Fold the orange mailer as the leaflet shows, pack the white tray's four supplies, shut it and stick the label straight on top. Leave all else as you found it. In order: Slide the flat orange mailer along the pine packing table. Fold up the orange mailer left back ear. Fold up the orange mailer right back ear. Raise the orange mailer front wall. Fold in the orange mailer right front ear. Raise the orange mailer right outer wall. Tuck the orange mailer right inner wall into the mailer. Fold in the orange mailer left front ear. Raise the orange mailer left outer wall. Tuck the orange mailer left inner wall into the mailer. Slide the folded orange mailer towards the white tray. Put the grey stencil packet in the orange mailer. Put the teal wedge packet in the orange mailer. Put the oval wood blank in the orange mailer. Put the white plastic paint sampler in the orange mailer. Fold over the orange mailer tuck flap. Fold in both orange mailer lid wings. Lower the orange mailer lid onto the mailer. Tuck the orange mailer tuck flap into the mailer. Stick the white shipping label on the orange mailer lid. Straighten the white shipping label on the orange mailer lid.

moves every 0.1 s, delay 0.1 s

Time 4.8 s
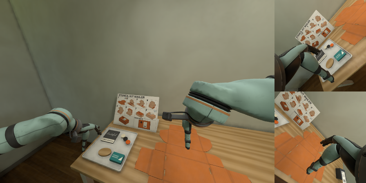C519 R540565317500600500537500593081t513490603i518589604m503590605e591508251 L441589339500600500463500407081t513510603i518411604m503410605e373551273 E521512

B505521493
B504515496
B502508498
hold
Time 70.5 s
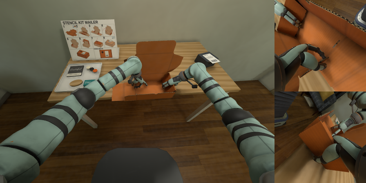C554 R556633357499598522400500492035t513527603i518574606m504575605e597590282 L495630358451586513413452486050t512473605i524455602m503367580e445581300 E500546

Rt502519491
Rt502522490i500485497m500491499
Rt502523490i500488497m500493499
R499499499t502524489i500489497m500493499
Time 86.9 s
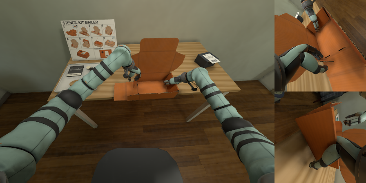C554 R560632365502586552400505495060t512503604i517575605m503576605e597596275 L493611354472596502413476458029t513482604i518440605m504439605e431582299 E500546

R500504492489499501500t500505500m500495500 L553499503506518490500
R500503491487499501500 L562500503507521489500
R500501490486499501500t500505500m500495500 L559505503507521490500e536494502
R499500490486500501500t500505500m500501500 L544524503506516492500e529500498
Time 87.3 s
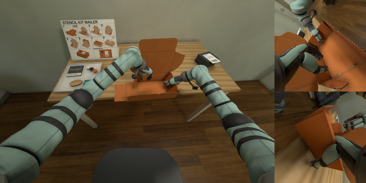C554 R559633360500594534400502493053t513507604i518575605m503572605e597592278 L517612356489598516402492484030t513482604i518440605m504439605e446581299 E500546

R498499491487500501500m500501500 L527545503504510493500e525510491
R498498494492499501500t500504500 L512556502502505496500
Rt500504500i500496500m500497500 L502557501502502498500
R499499498t501514498i499489500m500492499 L499536500
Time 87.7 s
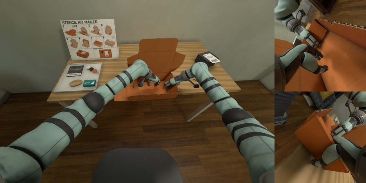C554 R559633358498597522400500493049t513512604i518574605m503573605e596590281 L526634357498598519400499493029t513482604i518441604m504439605e455585295 E500546

Rt502524495i499482499m500488498 L496514499501500501500i500498501
Rt502525493i499482498m500488498
Rt502523493i500480496m500488498 Lt502501501i501496502
Rt502522492i500484495m500490498
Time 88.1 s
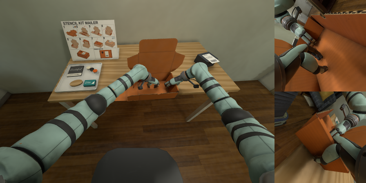C554 R559634359498597523400500493021t513525602i517558604m503560603e595590283 L526634359498598520400500493029t511482604i517443604m504439605e456585297 E500546

R497499501t502522492m500492499 Li502494502
R497499501t502524491i500490497m500493499
R497499501t502524490 Lt503500501i502493503
R498499501t502525490m500496500 Li502492503
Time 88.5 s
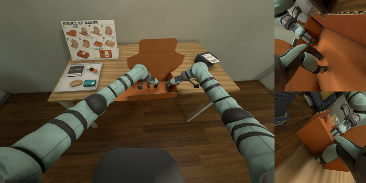C554 R560634359499597523400500493011t513528603i518551603m503552602e595590283 L526634359498598521400500493028t512482604i517443604m504439605e456585297 E500546

Li503491503
Lt503500500
R497500501m501497499 Lt503501500i503490502
R498500501 Li503489502
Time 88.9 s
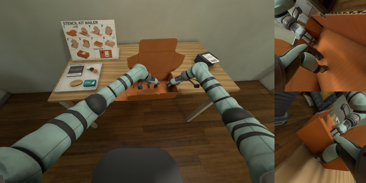C554 R560634359499597523400501493009t514529603i518551603m503551603e596590283 L526634359499598521400501493028t512481605i518443605m504439605e455585297 E500546

Lt503501500
R498500501t501522490m500496498 Li503488502
hold
R498500501 Li503488502
Lt502502500i503487502
hold
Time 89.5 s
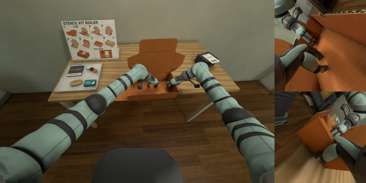C554 R561634359499597523400501493009t513530603i518551603m504551603e596590283 L526634359500598521400501493029t514482604i518442605m504439605e456586297 E500546

Li503486502
Rm500496498
R500499501 Lt501502500i503485502
R501499501
R502498501t501524490i499489497m500492497
R503498501 Lt500501500i503485501
R504498501m500490496 Li503485501
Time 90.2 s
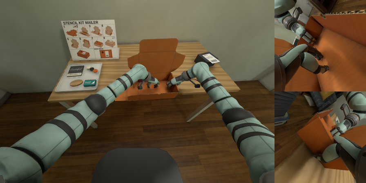C554 R562633359499597523400501493008t513532603i518552604m503552603e597590283 L526634359500598521400501493031t514483604i518441605m504439605e456586297 E500546

R504498502i500487495 L498515499t499500500i503485501
R504498502t501523489i500485494m501488494
hold
Lt499501500
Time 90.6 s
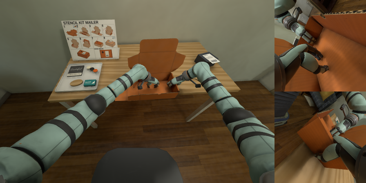C554 R562633359499597522400501493007t513533603i519552604m503552604e597590283 L526634359500598520400501493030t514482604i518439605m504439605e456586297 E500546

Lt498501500
Li503485501
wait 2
R503500500503500501500t500522490i498486495m500487494 Lt499500501i503486502
R503501500505500501500
R503502500506500501500
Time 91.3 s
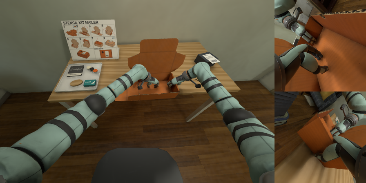C554 R562633359499597525400501493006t513533603i518552604m503552604e598591281 L526634359500598521400502493031t512482604i518439605m504439605e456586297 E500546

R503504500508500502500
R503506500509500502500 Lt500501500
R503508500509499502500
R504510500510499503500
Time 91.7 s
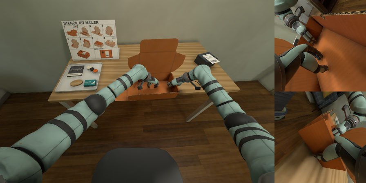C554 R562633359499594534400501494006t513531604i517550604m502550604e600593278 L526634359500598521400502493030t512482605i517438606m504439605e457586297 E500546

R504512499510499504500t503526487i500486494m501493498 Li504488501
hold
R505513500506498503500
Li504489501
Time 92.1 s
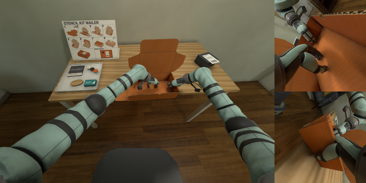C554 R562633359498592539400501494006t515530604i519549604m503550604e601595276 L526634359500598521400502493031t512482605i517437606m504439605e457586297 E500546

Lt501500500i504490501
hold
Li504491501
R505513500504498503500
R505509500501498502500
R505505501497498501500 Lt501500499i504492501
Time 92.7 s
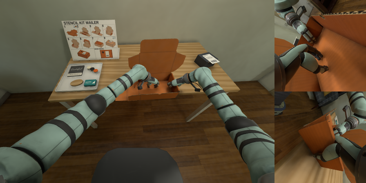C554 R562633359499593537400501494006t514531604i519549604m503550604e601594277 L527634359500598521400502493032t512483605i517438606m504439605e457586297 E500546

R505501502495499501500
R505497502494499501500 Lt501499499
R506496501 Lt501499500
R506496501t502524488m501491496
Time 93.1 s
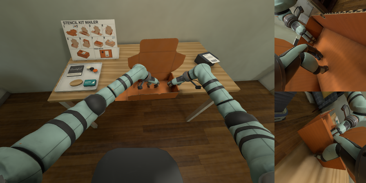C554 R562632358499596529400501493006t515533604i519551605m503552605e599591280 L526634359500598520400502493030t513482604i518439605m504439605e456586296 E500546

R506495500500500501500 Lt500500501
R506495500t501523488i498484493
Li503492502
Lt499502500
